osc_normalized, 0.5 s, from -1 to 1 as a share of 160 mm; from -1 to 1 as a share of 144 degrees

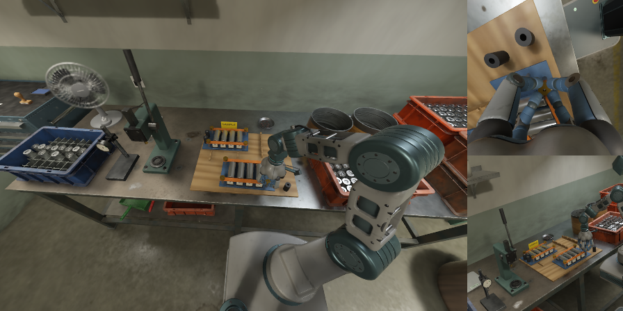R 405 34 899, 0 0 -100, -39 92 0, 19, tips 0 -19 157, 17 0 156, 0 19 157, -21 0 158. Base. Head 4 50. Camera 16 169 1543, 64 5 -77, 8 -100 0

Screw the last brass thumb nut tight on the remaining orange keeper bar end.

[0.002, 0.000, -0.001, 0.000, 0.001, -0.444, 0.96, 0.000, 0.011, -0.005, -0.013, 0.000, -0.010, 0.000, -0.018, -0.011, 0.024, 0.000, -0.018, 0.000, 0.000, 0.000, 0.000, 0.000]
